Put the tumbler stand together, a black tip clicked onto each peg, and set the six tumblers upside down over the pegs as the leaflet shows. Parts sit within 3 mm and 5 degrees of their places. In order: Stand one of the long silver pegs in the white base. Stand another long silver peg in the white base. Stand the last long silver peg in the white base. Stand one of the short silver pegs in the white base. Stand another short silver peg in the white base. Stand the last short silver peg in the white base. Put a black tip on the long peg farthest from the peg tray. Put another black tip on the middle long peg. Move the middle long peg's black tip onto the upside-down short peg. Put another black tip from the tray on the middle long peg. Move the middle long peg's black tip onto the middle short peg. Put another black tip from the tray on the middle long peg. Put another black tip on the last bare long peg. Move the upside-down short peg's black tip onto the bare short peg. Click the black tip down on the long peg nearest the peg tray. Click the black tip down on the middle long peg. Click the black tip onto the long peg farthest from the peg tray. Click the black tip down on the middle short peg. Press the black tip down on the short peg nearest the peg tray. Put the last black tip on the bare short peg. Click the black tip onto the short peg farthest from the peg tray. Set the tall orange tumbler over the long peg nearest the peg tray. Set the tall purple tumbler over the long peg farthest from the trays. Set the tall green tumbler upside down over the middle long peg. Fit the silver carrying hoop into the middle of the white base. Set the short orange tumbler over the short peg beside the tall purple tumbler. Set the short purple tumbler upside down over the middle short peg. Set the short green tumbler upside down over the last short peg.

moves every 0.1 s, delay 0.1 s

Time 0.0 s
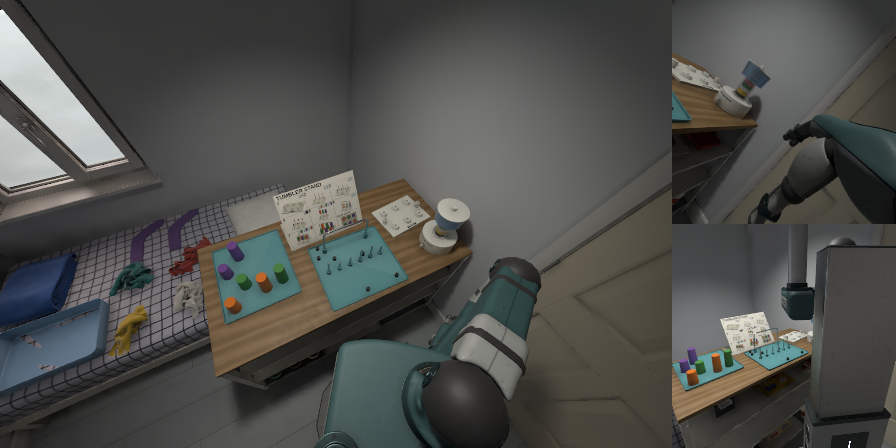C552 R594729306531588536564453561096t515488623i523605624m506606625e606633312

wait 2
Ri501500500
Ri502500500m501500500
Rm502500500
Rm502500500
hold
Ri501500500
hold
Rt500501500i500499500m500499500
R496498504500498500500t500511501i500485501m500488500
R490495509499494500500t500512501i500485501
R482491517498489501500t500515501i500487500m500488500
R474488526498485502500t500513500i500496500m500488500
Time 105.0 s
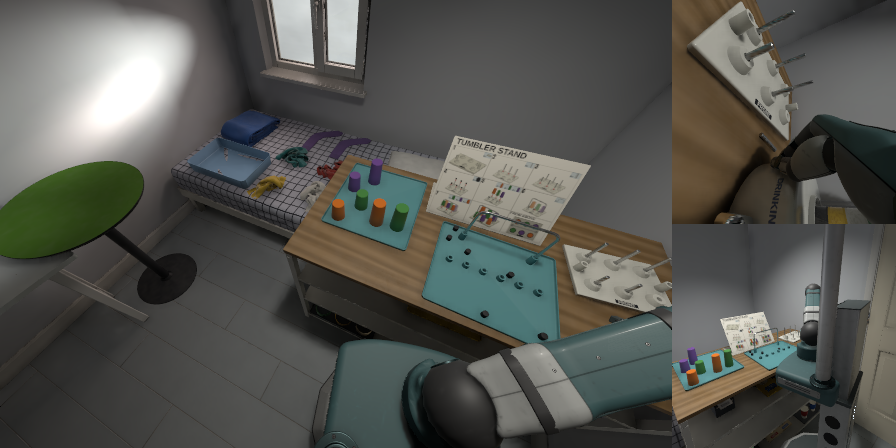C552 R722679291541587472573487567000t521549622i516555626m507545563e621573269

hold
hold
R501500501499499500500t498522488i506467483m500500501
R500499509499498501500t496509495i504478490m500499504
R504499516499497503500t495490500i500503499m500500507
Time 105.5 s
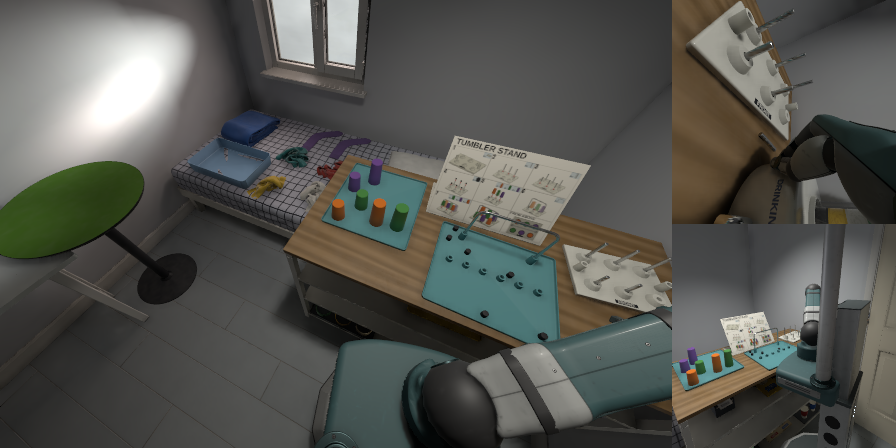C552 R722679292541587472572488568000t521549622i516554626m507545563e621573270

R510499520499497504500t494482502i498512500m500499509
R516500518498498505500t495483502i499511500m500500506
R520499513498498506500i499508500m500500502
R519500508498499506500m500500502
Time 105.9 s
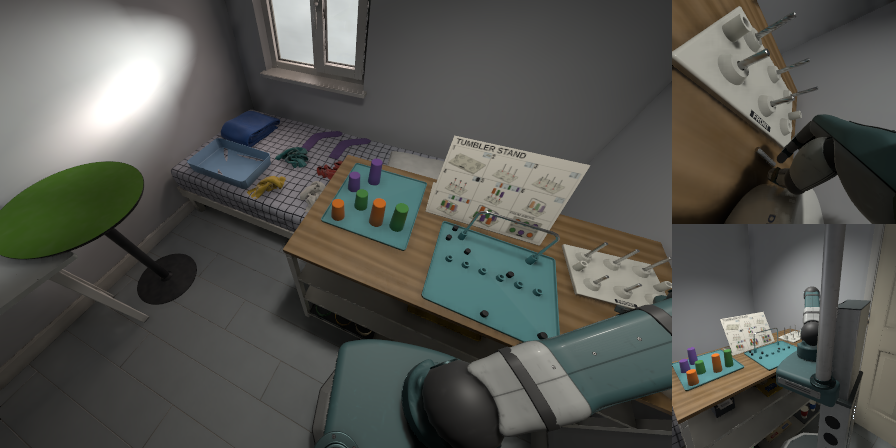C552 R728679299535589471570495571008t516531624i515564626m507544572e623579273

R515500505499500504500
R510500503499500502500
R506500500499500501500m500499501
hold
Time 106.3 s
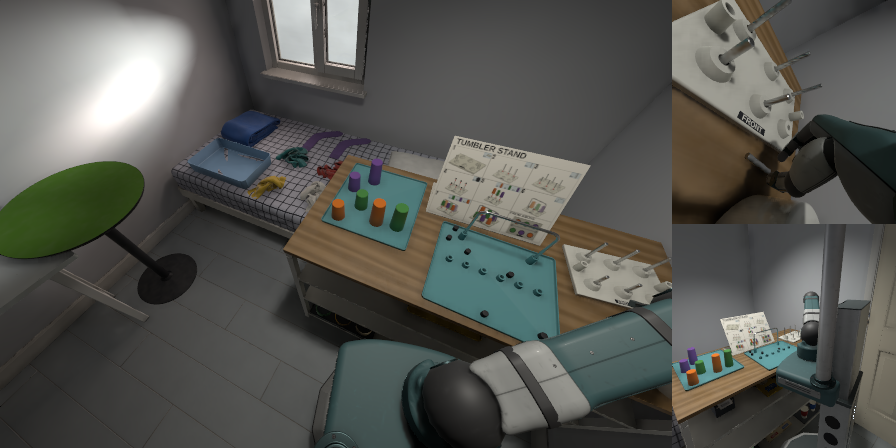C552 R732679301531590469570500571010t515529624i515565626m507544574e625584273

R501499500
hold
hold
R499507500
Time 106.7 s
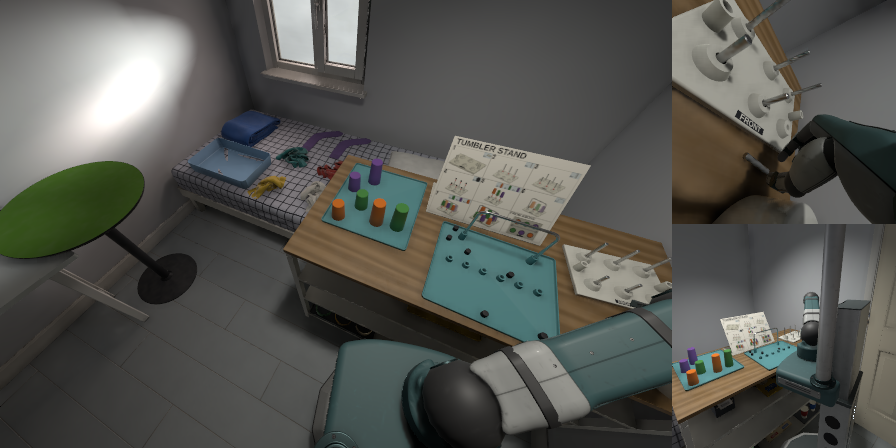C552 R733679300531590469570500571010t515529625i515565626m507543574e625585273

R498514501
R498516501
R499514501500500500500
R499512500
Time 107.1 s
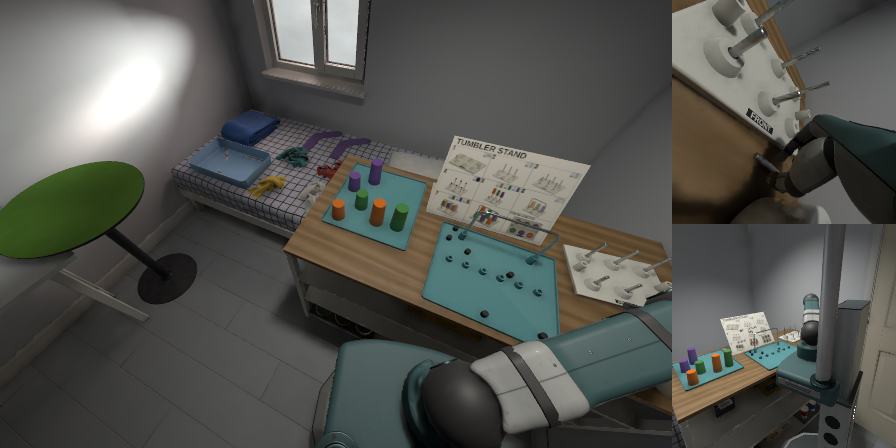C552 R732684301531590469570500571010t515529625i515565626m507543574e626587274

R499511500
R500507500
R500504501
hold
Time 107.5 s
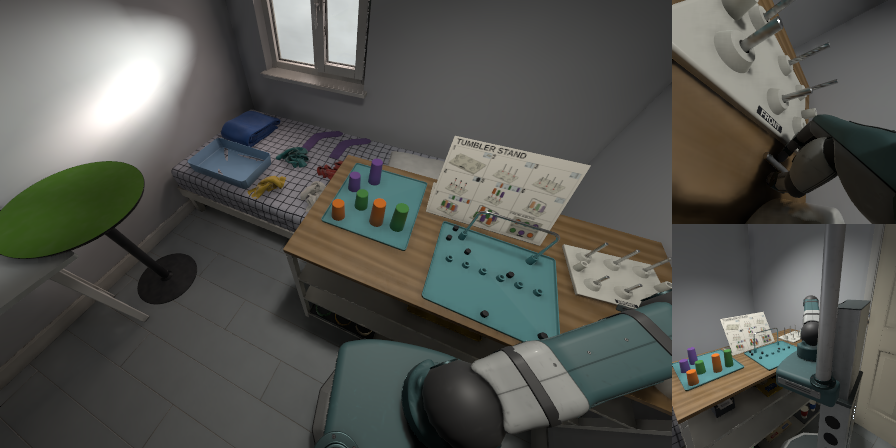C552 R732688301531590469570500571010t515529624i515565626m507543574e627590274

R500503500
hold
Rt501500500
Rt501505500i501495500
R500501500
R500500500t501506500i501494500
Rt500505500i500493500
Rt500505500i501494500
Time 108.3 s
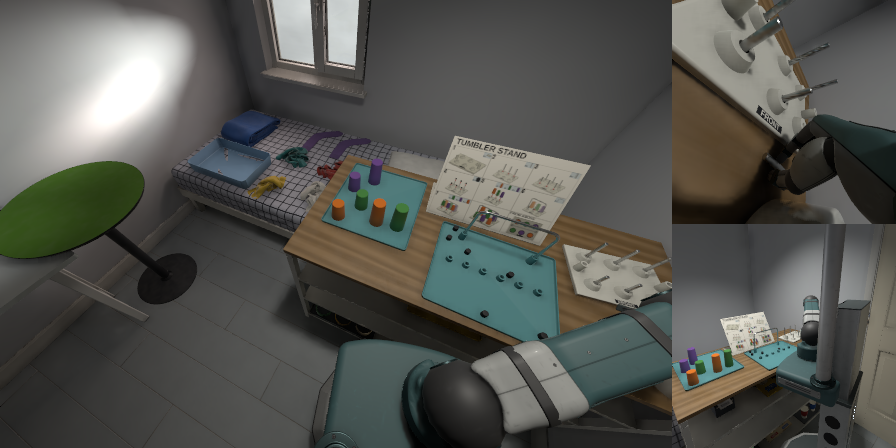C552 R732688301531590469570500571003t515534625i516561626m507543574e627590274

Rt500505500i501493500
Rt500502499i501494499
R497501500501501501500t500504498i501493497m500500499
R495501500502503502500t501508497i502490496m500500497
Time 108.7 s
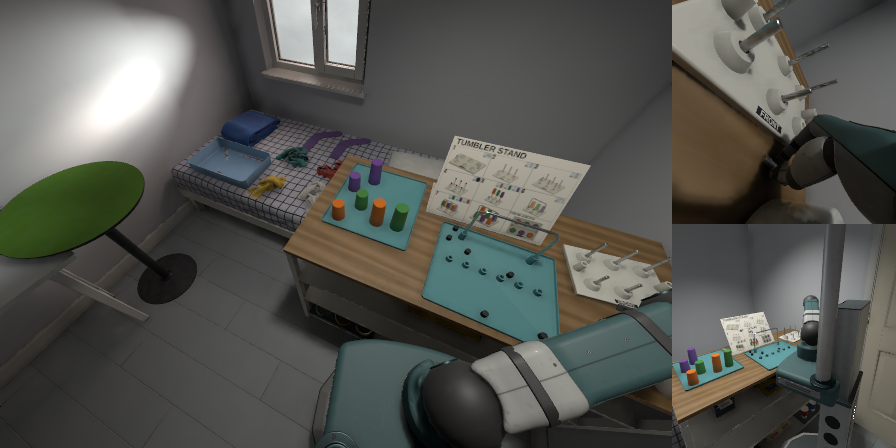C552 R732688301531590470570500571000t515536625i516557627m507543574e627590274

R494501501502503503500t501509497
R493500501502503503500m500500497
R492501501503503503500t501507498i501493498m500500497
R492501500503503503500m500500497
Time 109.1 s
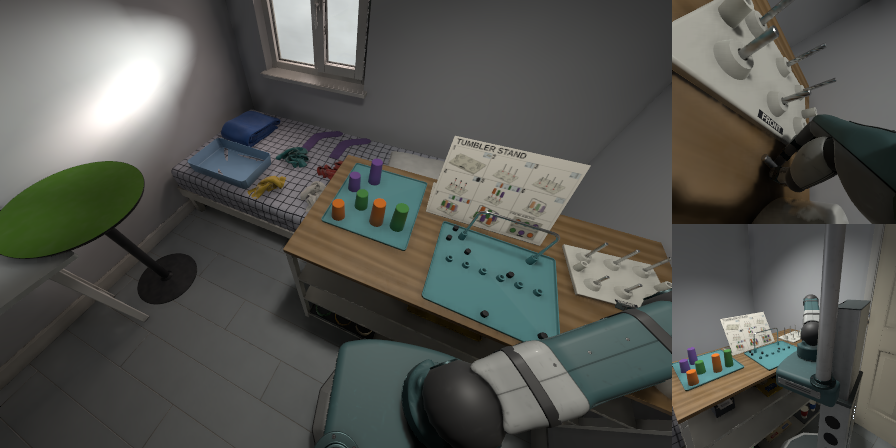C552 R729688301527592471573500569000t515537624i517555626m507543571e626588274

R492501500502503503500m500500497
R492501500503503503500m500500497
R490501500503504503500
R488501499504505503500m500501498
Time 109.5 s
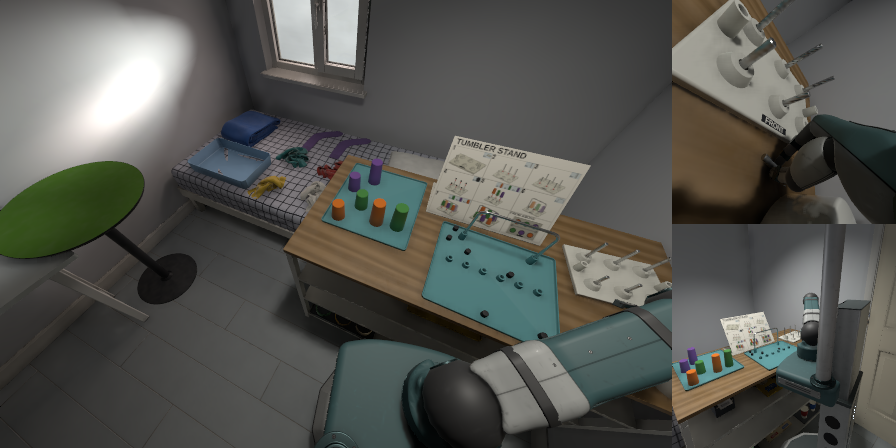C552 R726688301522594474576500565000t515537624i516556626m507544567e625586274

R484501499504506503500
R481501499505507504500
R479501499505507505500
R477501498505507505500
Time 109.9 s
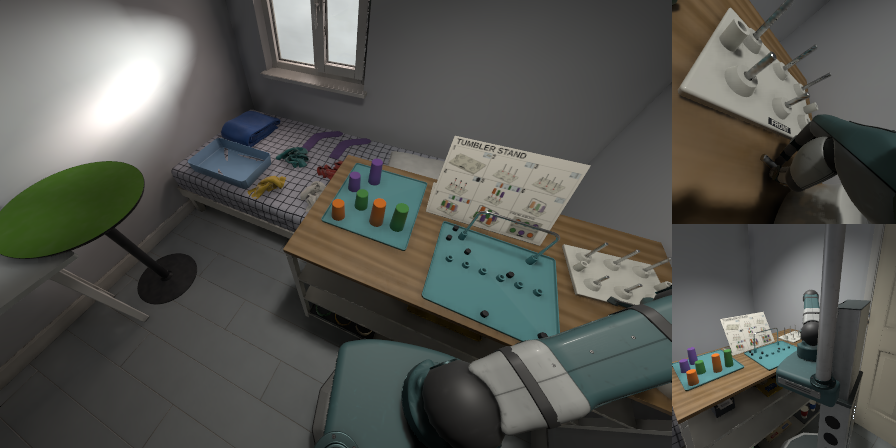C552 R720688301516596478581499558000t515537624i516556626m507545566e624581274

R476501497505508504500
R475501497506508504500
R473501497506508504500
R472501496506508503500
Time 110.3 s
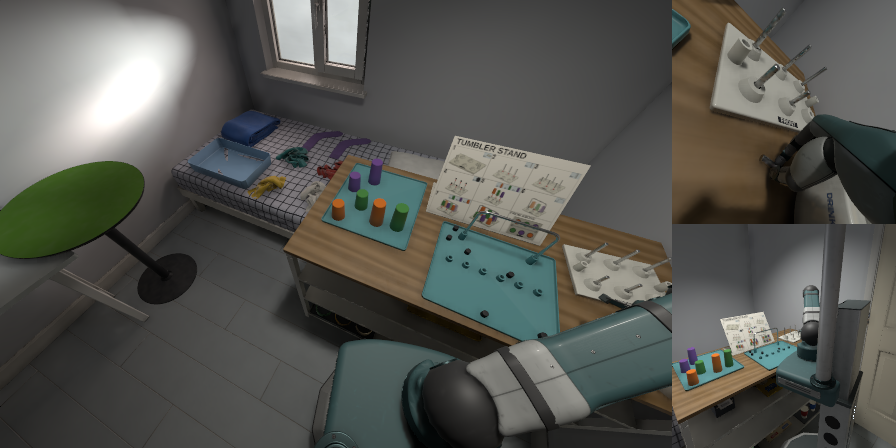C552 R709688301509598485587500549000t515537624i516556626m507545566e620574273

R472501495505508503500
R471501495505507503500
R471501495505507503500
R471501495505507503500
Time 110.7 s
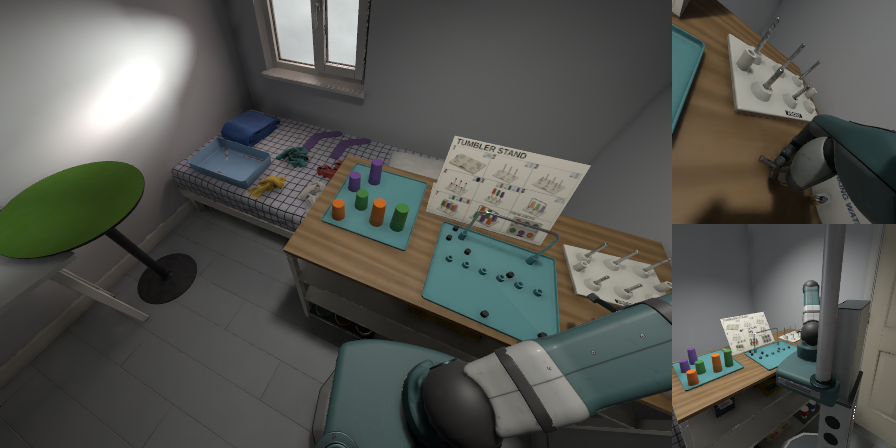C552 R697687299504600492592499539000t515537624i516556626m507545566e616567272

R475501496505506502500
R480501496504505502500
R487501497t502506499
R492501499501502501500
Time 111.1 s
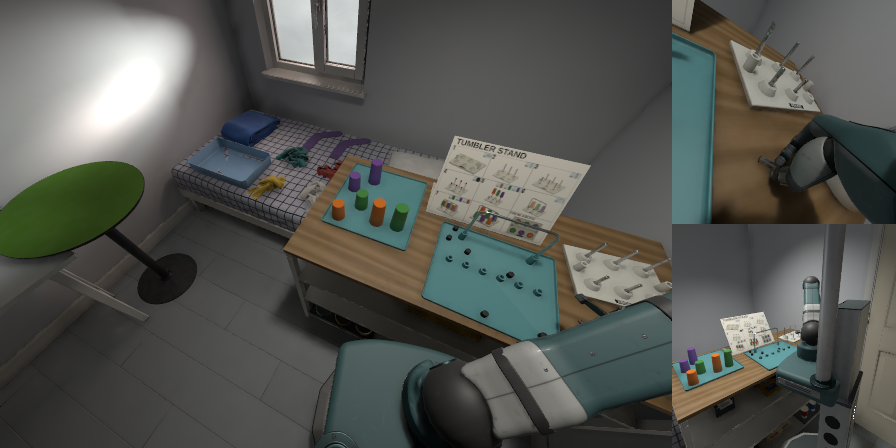C552 R686687297501600499595500530000t515538624i516555626m507545566e612561271

hold
R499501500
hold
hold
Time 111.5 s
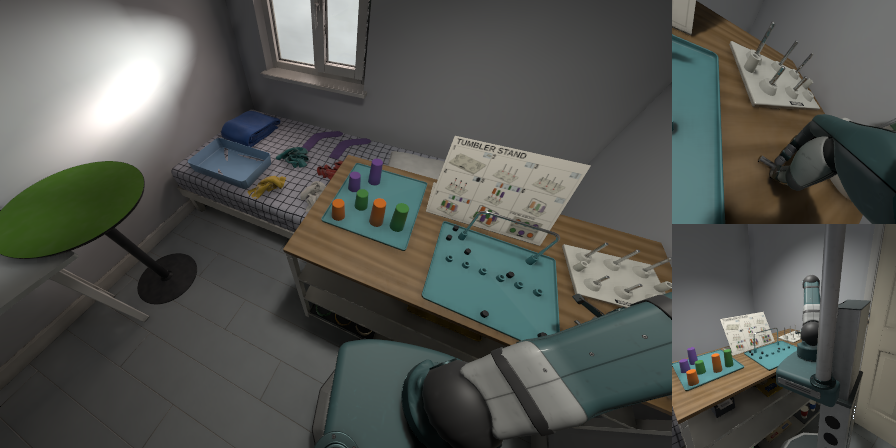C552 R685687297500600500596500529000t515538624i516556626m507545566e612561271

Rt501503499i500496499
Rt499500500i499500500
Rt500498500i500502500
Rt500496500i500504500
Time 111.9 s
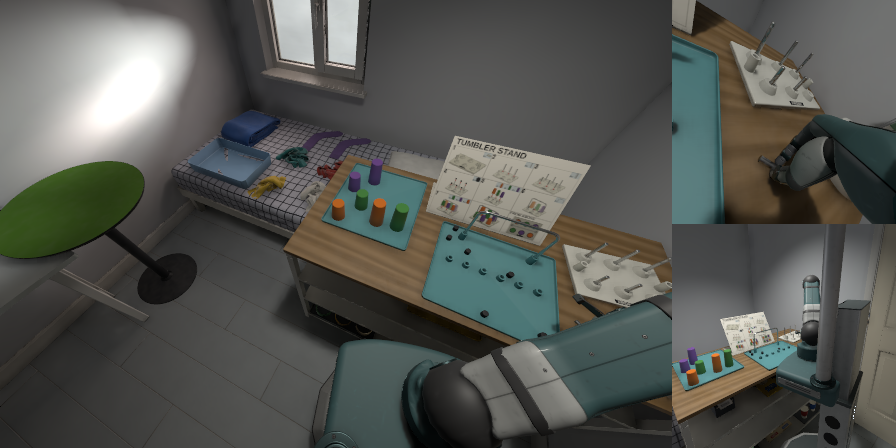C552 R685687297500600500596500529000t515537624i516556626m507545566e612561271

Rt501489500i500511499m500500502
Rt500488500i499512499m500501503
Rt500493500i499512499m500499506
Rt500499500i499504500
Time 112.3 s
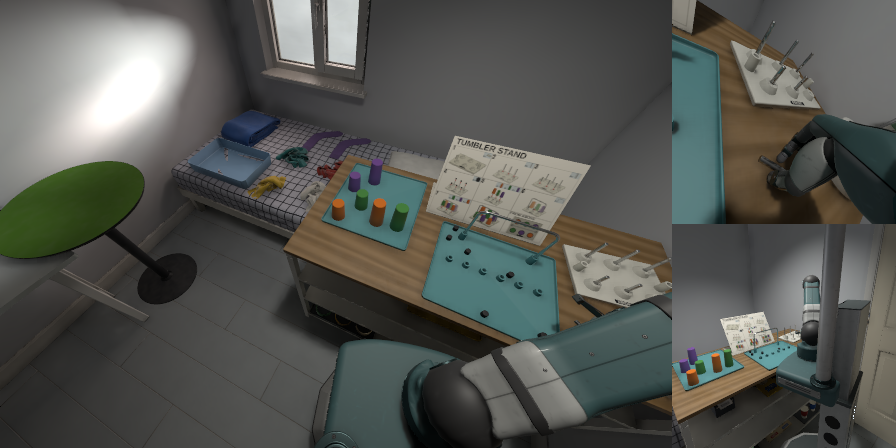C552 R684688297500600500596500529011t515528625i516565625m507545567e612561271

R500497500i500499500m499499504
R500491500i500497501
R500488500i500497500m500500502
R500489500m500500502
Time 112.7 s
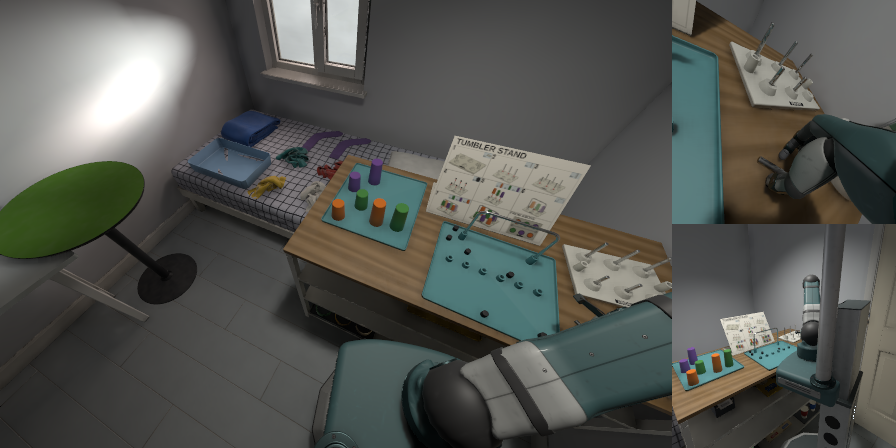C552 R685686297500600500596500529014t515527625i515568625m506544572e611560271

R500492500
R500495500
R500497500
R500499500
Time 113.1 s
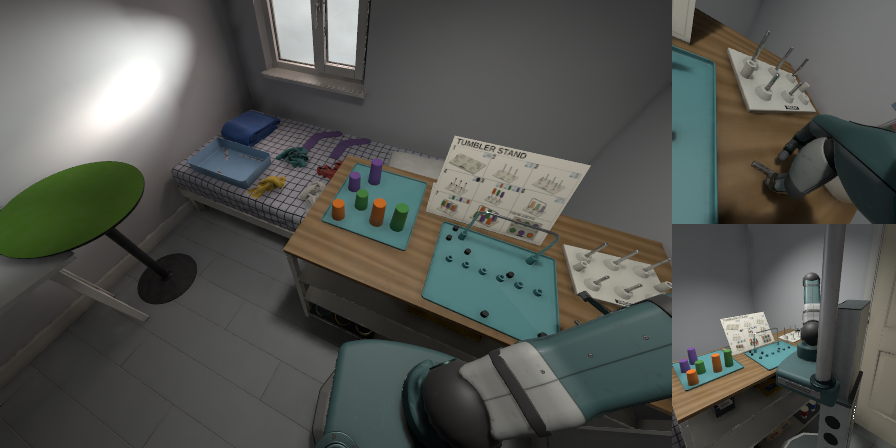C552 R685682297500600500596500529013t515527625i515567625m506543574e609558271

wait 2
Rt500499500i500502501
Rt499491501i499511502
Rt499477502i499525502
Rt500470500i500530499
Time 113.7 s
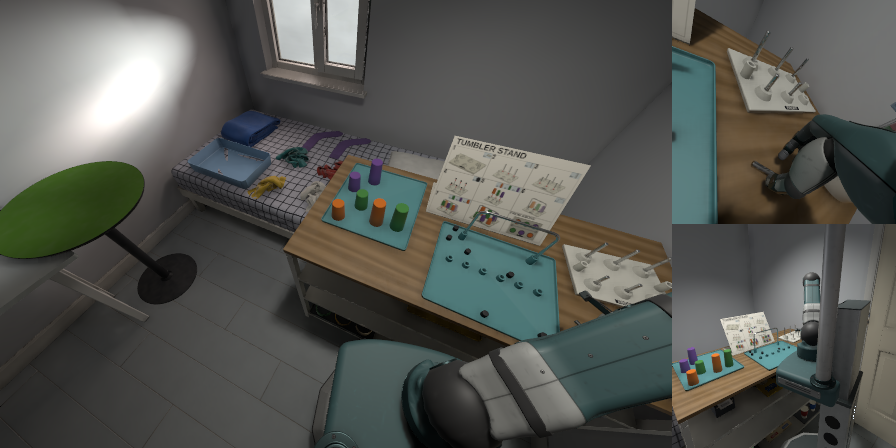C552 R685682297500600500596500529016t515525625i515570626m506543574e609558271

Rt501470497i501527496
Rt501480496
hold
hold
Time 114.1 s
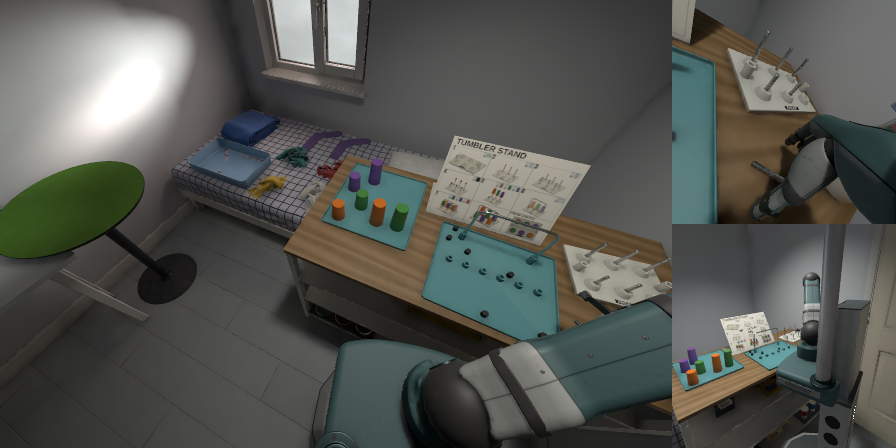C552 R685682297500600500596500529066t515492624i515602625m506544574e609558271

hold
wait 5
Rt500502501i500499500
R500499498501501500500t500516501i500488501
R501498496501503500500t500518498i500487501
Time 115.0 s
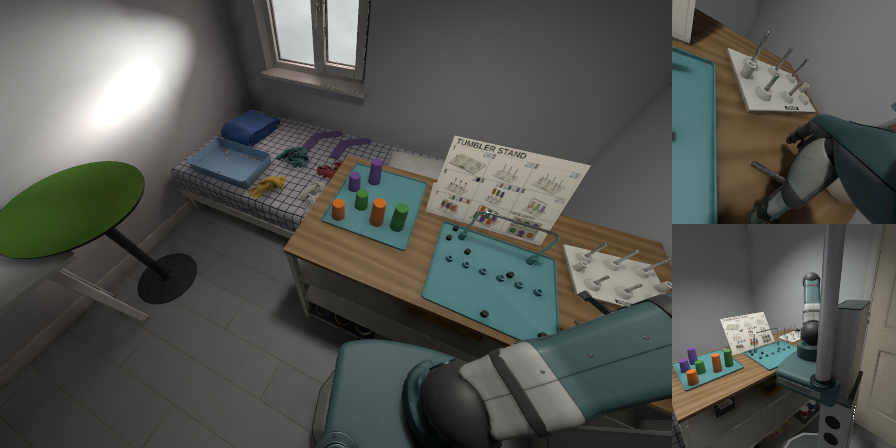C552 R685682297500600500596500528066t515492624i515601625m506544574e609558270

R501498496i500489499
R501498498501502500500t500509491i500490489
R500499499t500511485i500487482
Rt501511486i501489484
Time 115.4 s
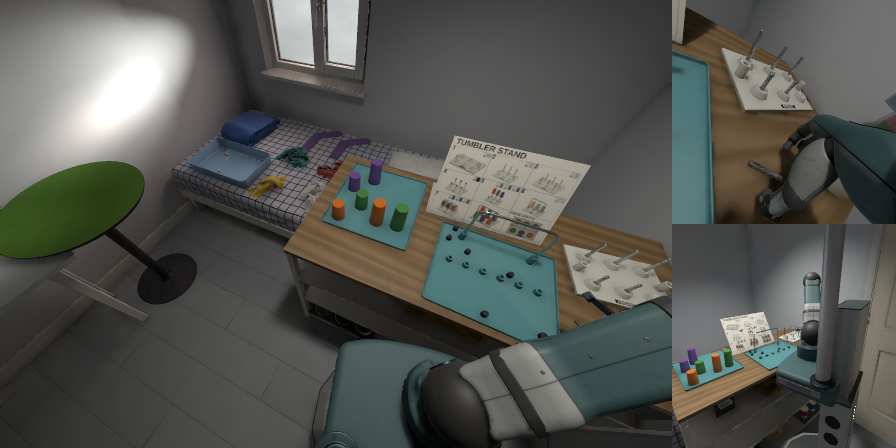C552 R685681296500600502597500525037t516511616i516582616m506544574e609557270

Rt501512491i501490492
Rt501510496i502490498
Rt500505499i500495500
Ri501495500
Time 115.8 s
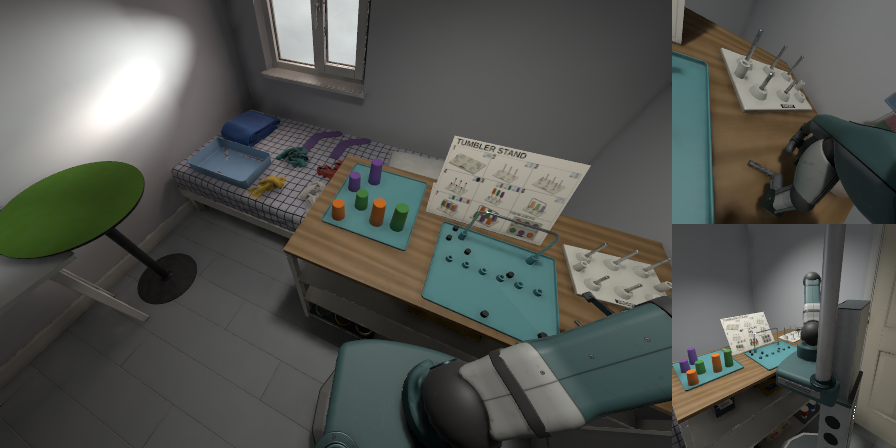C552 R685681296500600502597500525019t517523606i517570608m506544574e609557270

Ri500496500
hold
Rt501503500
Rt501504500
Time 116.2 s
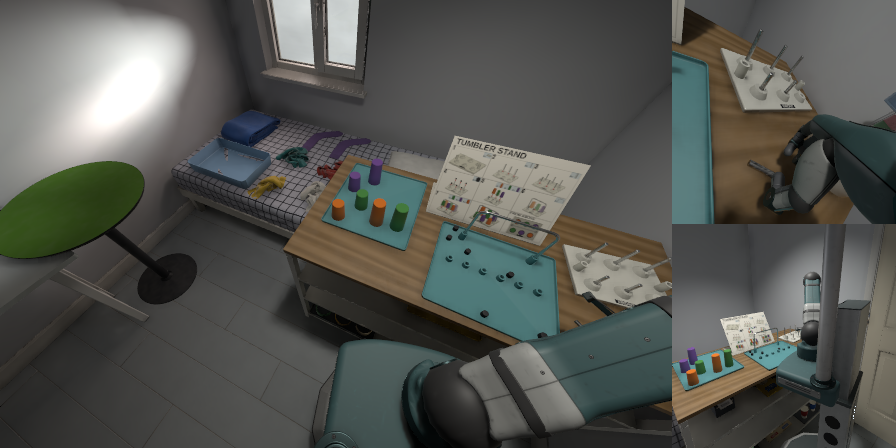C552 R685681296500600502597500525017t517523606i517567608m506543574e609557270

R500501500499499500500t500501499i500498499
R500503500498497500500t500501500i500499500
R500506501497495499500t500501499i500498499m500500499
R500508501496494499500t500500501i500501500
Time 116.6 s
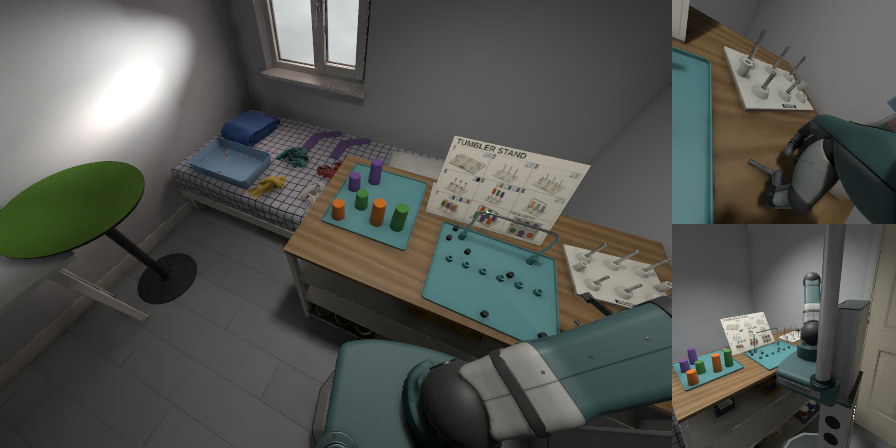C552 R685682296500600500596500528014t517526606i517566607m506543574e609558270

R500509501495493499500t500501500m500500501
R500509501495493498500m500500501
R499509501496493498500t500501500
R499509501496494498500
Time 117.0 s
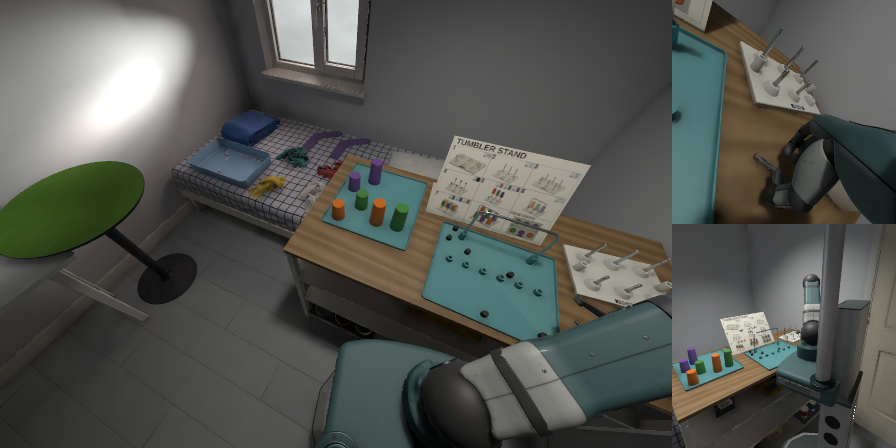C552 R685687296503600492592500539013t517527606i517567607m506543574e611560271

R500510501496495499500
R500512501498497499500
R500513500
R500509500
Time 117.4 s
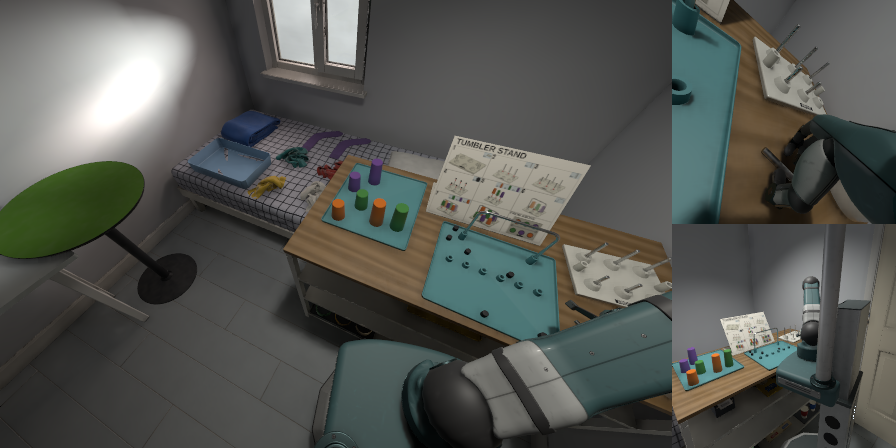C552 R685691296505599489590500543013t517527606i517567607m506543574e613563272

R500505500
hold
Ri500500501
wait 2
Rt500505500i500496501
hold
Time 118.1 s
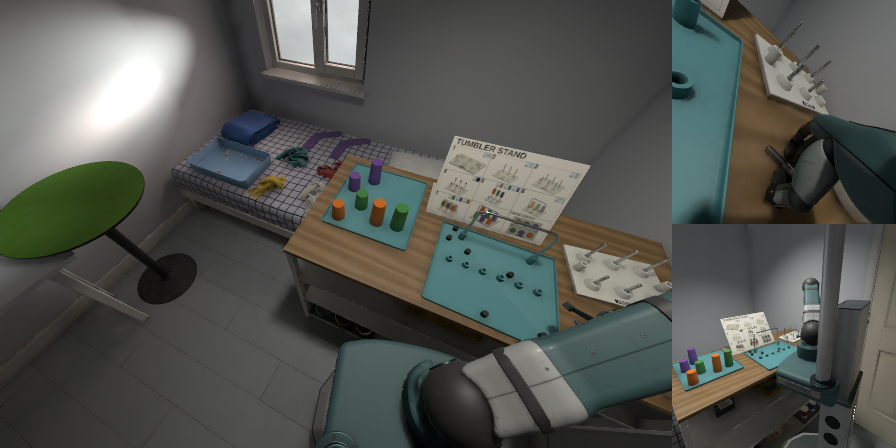C552 R685692296505599490590500543012t517527606i518566607m506543574e614565272

Ri500495500
Ri501495500
Ri500495500
Rt500501500i500496501
